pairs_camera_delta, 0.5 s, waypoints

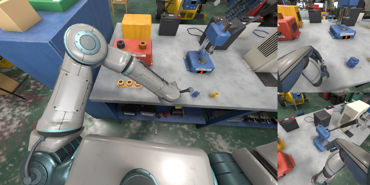R 303 -301 332, -46 26 85, 84 -17 51, 93, tips 15 -10 122, 21 103 119, 4 105 123, -13 105 119, -28 101 98. L 254 1 593, 61 43 67, 7 82 -58, 0, tips 18 -36 104, 19 -58 104, 6 -32 77, -8 -29 70, -17 -30 60. Camera 1429, 0 -51 -86

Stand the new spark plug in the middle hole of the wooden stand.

R: position x=+0 y=+0 z=+0 | L: position x=-23 y=-28 z=-34 thumb thumb_x=+0 thumb_y=-4 thumb_z=-3 index index_x=+1 index_y=+7 index_z=-4 middle middle_x=+0 middle_y=+1 middle_z=-5 ring ring_x=+0 ring_y=+1 ring_z=-5 little little_x=+0 little_y=-1 little_z=-3
